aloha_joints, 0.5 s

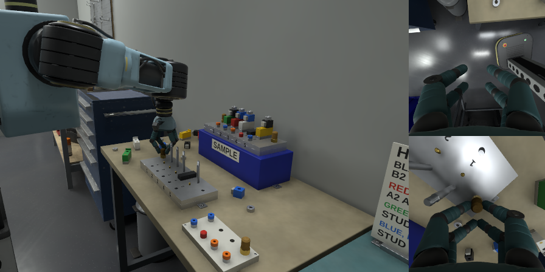R joints 77 -11 -99 52 -96 77 121, 479 101 911, 0 0 -100, -56 83 0, 14, tips 18 -15 130, 19 15 131, -19 7 128, -19 -6 128. L joints 98 124 -99 135 -95 91 -94, 246 450 1030, 0 0 -100, -25 -97 0, 32, tips 19 24 131, 19 -24 131, -19 -24 131, -19 24 131. Torso joints 780. Base. Camera -93 -752 1288, 64 71 -30, 74 -67 2
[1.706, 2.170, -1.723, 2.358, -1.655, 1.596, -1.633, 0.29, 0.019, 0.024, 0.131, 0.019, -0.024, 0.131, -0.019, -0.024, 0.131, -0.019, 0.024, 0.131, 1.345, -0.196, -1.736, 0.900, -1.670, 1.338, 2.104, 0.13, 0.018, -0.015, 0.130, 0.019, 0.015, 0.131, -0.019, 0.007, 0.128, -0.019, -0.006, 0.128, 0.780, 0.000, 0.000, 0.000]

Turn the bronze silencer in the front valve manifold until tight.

[1.706, 2.171, -1.723, 2.359, -1.656, 1.596, -1.633, 0.29, 0.019, 0.024, 0.131, 0.019, -0.023, 0.131, -0.019, -0.024, 0.131, -0.019, 0.024, 0.131, 1.355, -0.198, -1.753, 0.942, -1.661, 1.329, 1.397, 0.16, 0.018, -0.016, 0.130, 0.019, 0.017, 0.131, -0.019, 0.009, 0.128, -0.019, -0.008, 0.128, 0.780, 0.000, 0.000, 0.000]
